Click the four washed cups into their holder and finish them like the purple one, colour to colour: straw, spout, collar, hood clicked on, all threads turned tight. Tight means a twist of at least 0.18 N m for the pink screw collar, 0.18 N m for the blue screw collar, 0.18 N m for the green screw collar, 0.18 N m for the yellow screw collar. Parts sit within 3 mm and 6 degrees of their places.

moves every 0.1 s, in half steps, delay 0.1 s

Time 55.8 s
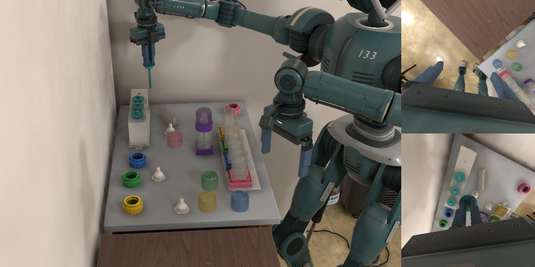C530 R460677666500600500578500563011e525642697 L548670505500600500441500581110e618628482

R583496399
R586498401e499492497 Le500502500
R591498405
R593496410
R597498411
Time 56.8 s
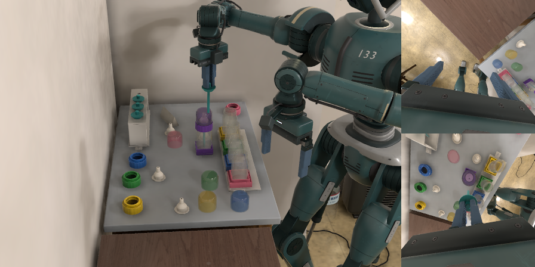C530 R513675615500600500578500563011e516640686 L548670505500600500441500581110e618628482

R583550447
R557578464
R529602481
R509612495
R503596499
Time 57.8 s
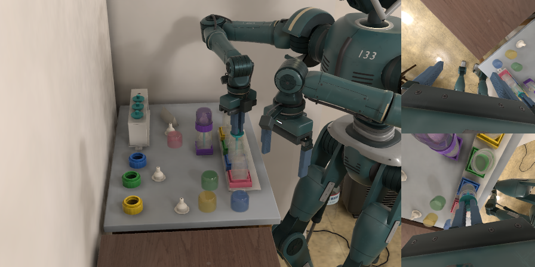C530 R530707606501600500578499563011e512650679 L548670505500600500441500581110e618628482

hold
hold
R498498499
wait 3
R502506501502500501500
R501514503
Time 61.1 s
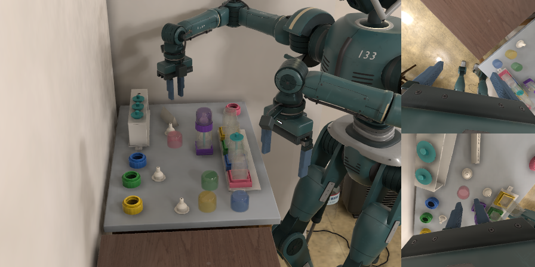C530 R478698649501600500578499563028e530644703 L548670505500600500441500581110e618628482

R401504581
R402504580
R406512575e462504461
R415522568502500501500e460504454
R444534544e470508462
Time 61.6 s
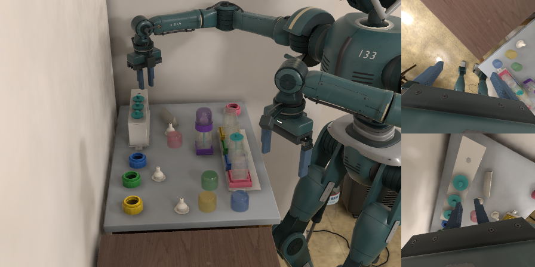C530 R450701673502600500578499562028e521645693 L548670505500600500441500581110e618628482

R470540521e481506477
R487528506e492502488
Re498506495
hold
hold
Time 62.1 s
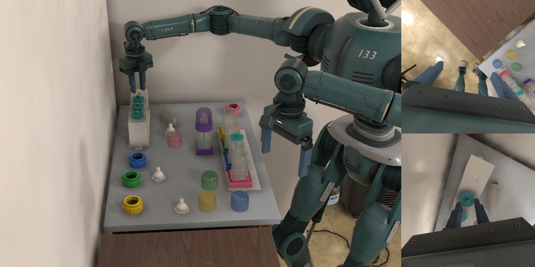C530 R446706676501600500578499563028e519646690 L548670505500600500441500581110e618628482

hold
R500516496
R498530493
R498530495
R498520499
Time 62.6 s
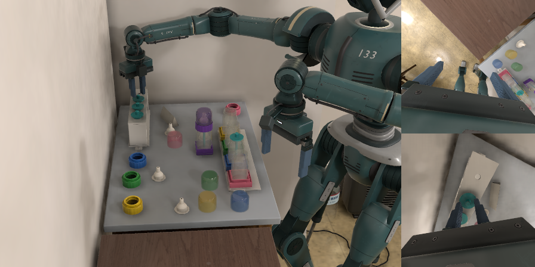C530 R446711675501600500578499563028e518647689 L548670505500600500441500581110e618628482

R500510500
hold
R500500500
hold
R500500500500500500481
hold
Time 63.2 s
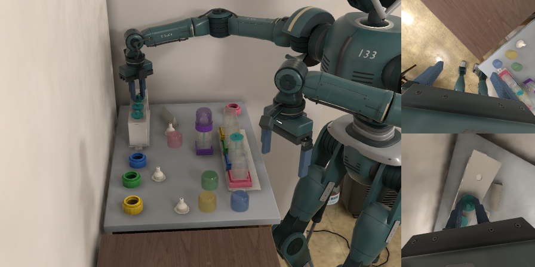C530 R446713675501600500578499563028e518648689 L548670505500600500441500581110e618628482

R500500500
hold
R500496500
R500474500
R500448500
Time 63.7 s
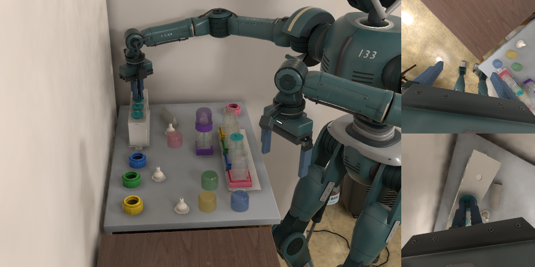C530 R446712675501600501578499563011e518648689 L548670505500600500441500581110e618628482

R502418501
R503396499
R507388494
R516398482
R538422459
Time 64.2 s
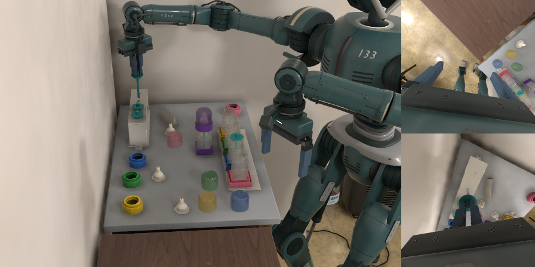C530 R447684673500600500578499563011e519642690 L548670505500600500441500581110e618628482

R559448437
R574472422
R579492413
R581504409
R581506409
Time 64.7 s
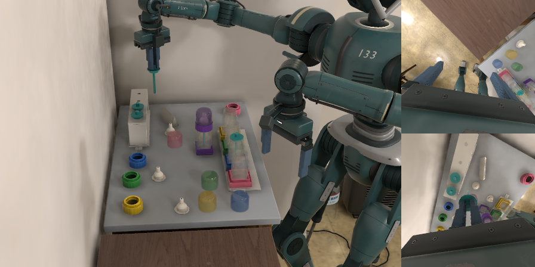C530 R465676654500600501578499563011e523641695 L548670505500600501441500581110e618628482

R584508406
R586508407e494494493 Le500502500
R584508406
R584506406
R583508408
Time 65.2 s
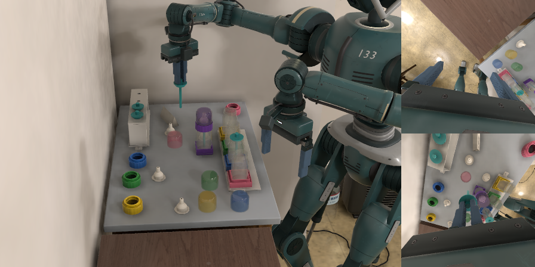C530 R490678627500600501578499563011e521641693 L548670505500600500441500581110e618628482

R584508406
R583508408
R586508407498500499500e462492433
R583506408e462488423
R583506408e462490410
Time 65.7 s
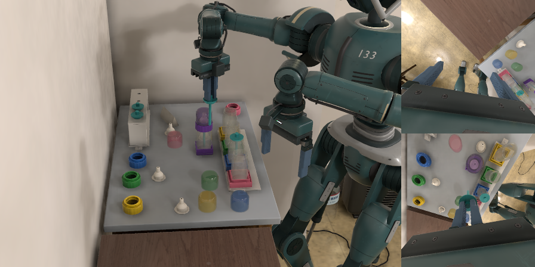C530 R511679605500600501578499563011e512640680 L548670505500600500441500581110e618628482

R582510412e467492403
R575518418
R556536440
R534560462
R513584484
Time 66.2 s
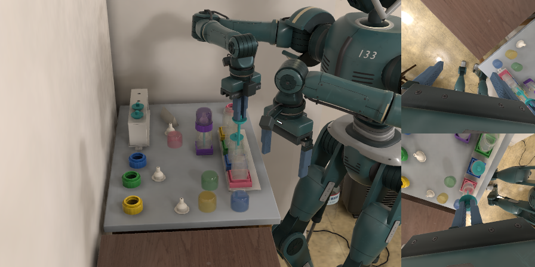C530 R530686585500600501578499563011e505639655 L548670505500600500441500581110e618628482

R504598495
R500586500
R497560501
R497530501
R500508500
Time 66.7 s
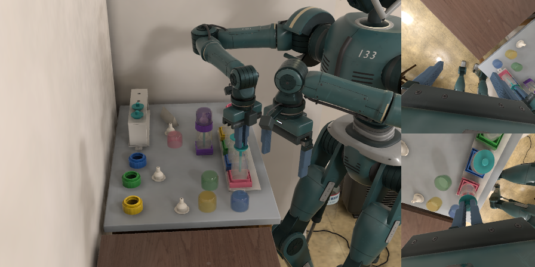C530 R531706583501600501578499563011e505650653 L548670505500600500441500581110e618628482

hold
hold
R500506500
R500514500
R500516500
R500512500
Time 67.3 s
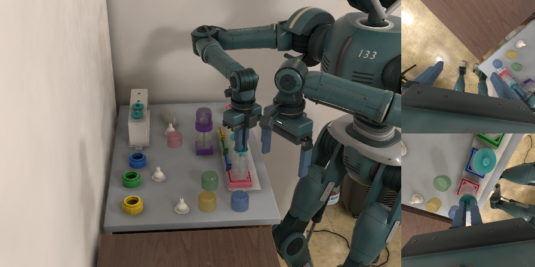C530 R531708583501600500578499563011e505651653 L548670505500600500441500581110e618628482

R500510500
R500510500
hold
hold
hold
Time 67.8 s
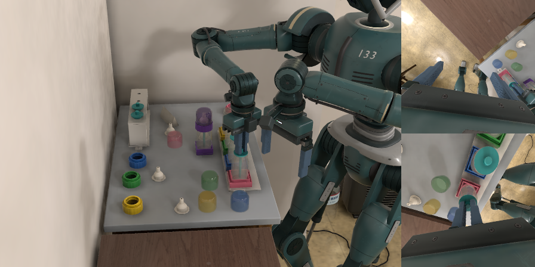C530 R531711583501600500578499563011e505652653 L548670505500600500441500581110e618628482

R500500500500500500517
R500498500
hold
R500494500
R500476500
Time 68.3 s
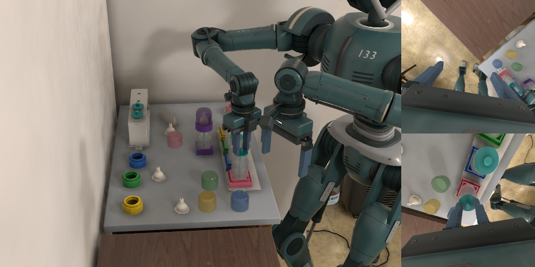C530 R531711583501600500578499563028e505652653 L548670505500600500441500581110e618628482

R497454503
R484432518
R472420532e504456540
R460434547e510462558
R454460551
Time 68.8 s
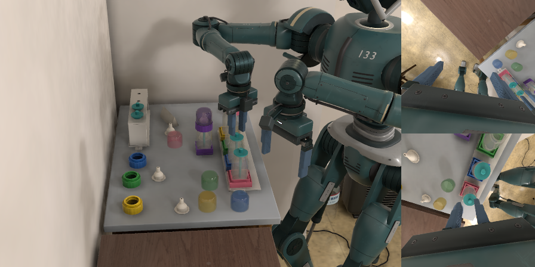C530 R525694590501600500578499563028e506644662 L548670505500600501441500581110e618629482

R463494539
R481518521
R493518508
hold
hold
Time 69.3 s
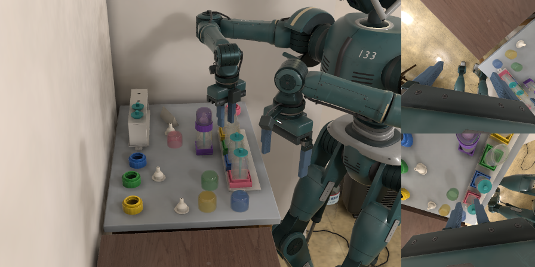C530 R520694595501600500578499563028e508644669 L548670505500600501441500581110e618629482

R500500500
hold
B498505507
B495513519
B492521531
B490526538
B490527541
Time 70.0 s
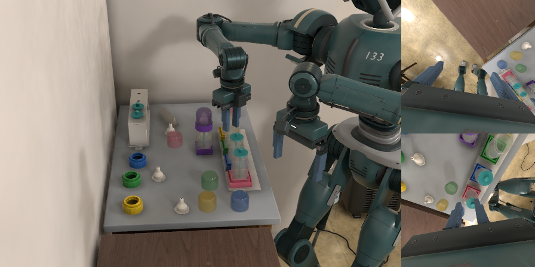C530 R527694585501600500574499568028e510644654 L561670497500600500436500577110e636628477

B491525538
B493519530
B495511518
hold
hold
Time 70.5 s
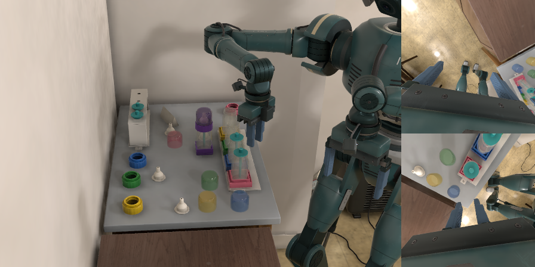C530 R540694568500600501566499575028e514644638 L583670484500600501428499569110e656629474

hold
hold
hold
hold
hold
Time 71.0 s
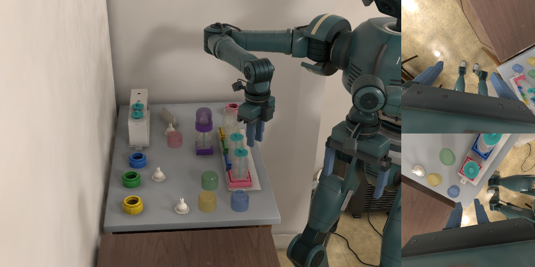C530 R539694568501600501566499575028e514644639 L582670485500600501428500569110e655629474

E494500
E473500
E442500
E412500
E396500
E399500
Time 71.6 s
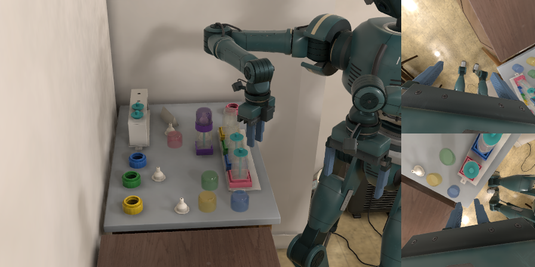C530 R539694568501600501566499575028e514644639 L582670485500600501428500569110e656628474

E423500
hold
hold
hold
hold
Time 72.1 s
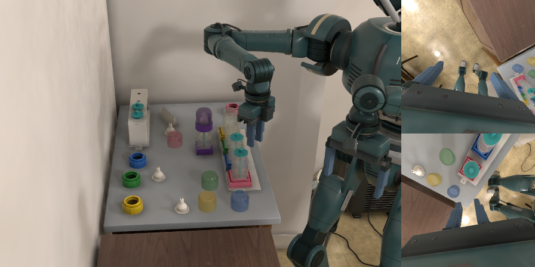C530 R539694568501600501566499575028e514644639 L582670485500600501428500569110e656629474

hold
hold
hold
R485490515
R463482531
R438490552
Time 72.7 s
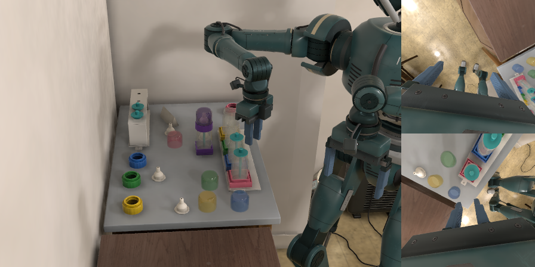C530 R537693570501600501566499575028e514644640 L582670484500600501428500569110e656629474

R417502571
R407508582
R403508586
R405508584
R403508584
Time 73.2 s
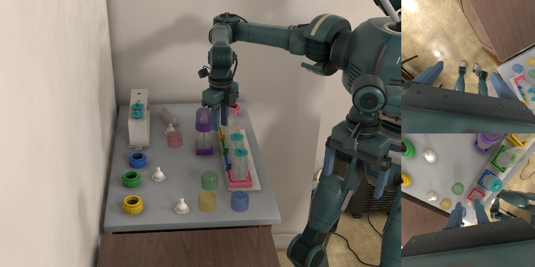C530 R513694591501600500566499575028e522644663 L582670485500600501428500569110e656629474

R403508584
R403510584
R403508584
R403508584
R405508582
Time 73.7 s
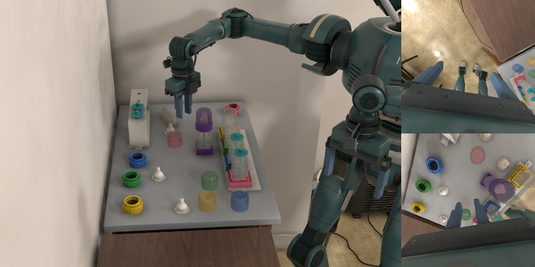C530 R486696614501600500566499575028e529643674 L582670485500600501428500569110e656629474

R405508582
R403510584
R405510582
R409516576e472500459 Le500502500
R419526567
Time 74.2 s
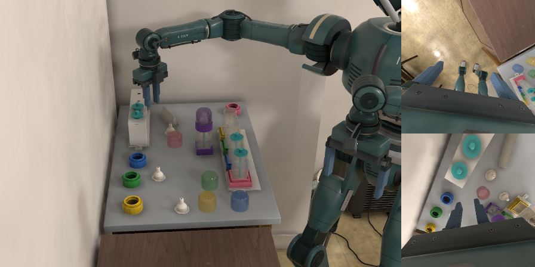C530 R459699637501600500566499575028e527644671 L582670485500600500428500569110e656629474

R444534542
R471544521
R488528506
hold
R500500498
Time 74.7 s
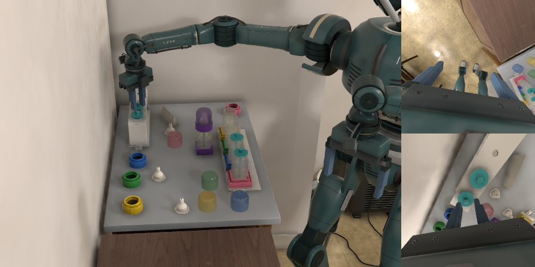C530 R449707646501600500566500575028e521646662 L582670485500600501428500569110e656629474

hold
hold
R500500498
R498500498
R498500496
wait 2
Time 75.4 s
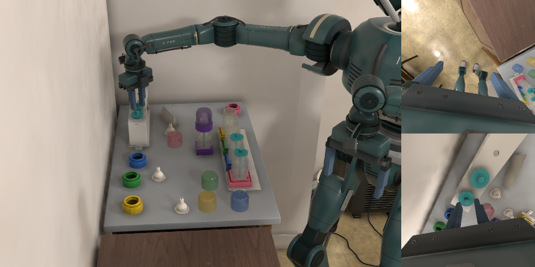C530 R448707645500600500566500575028e521646662 L582670485500600501428500569110e655629474

hold
R496516498
R492530498
R494528498
R498520500
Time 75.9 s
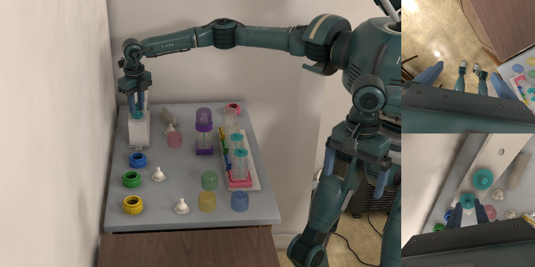C530 R447711645500600500566500575028e520647660 L582670485500600501428500569110e656629474

R500510500
hold
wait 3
R500500502
hold
R500500502
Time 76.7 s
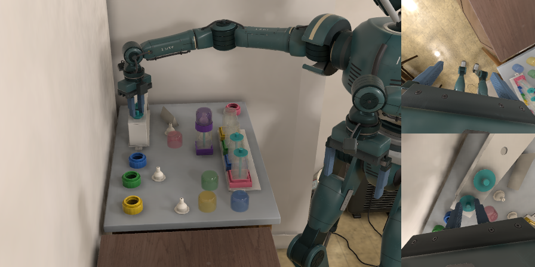C530 R447713645500600500566500575028e520648659 L582670485500600501428500569110e656629474

hold
hold
R500500500502500500481
hold
hold
hold
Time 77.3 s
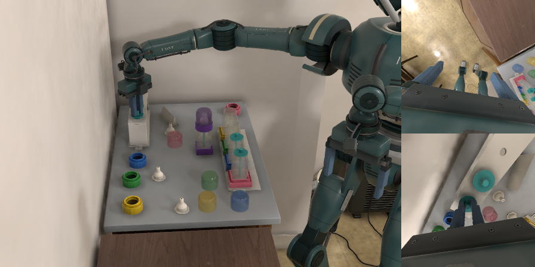C530 R447713645500600501566499575012e520648659 L582670485500600501428500569110e656629474

R500496500
R500474500
R500448500500500500497
R502420500
R502396500500500498500
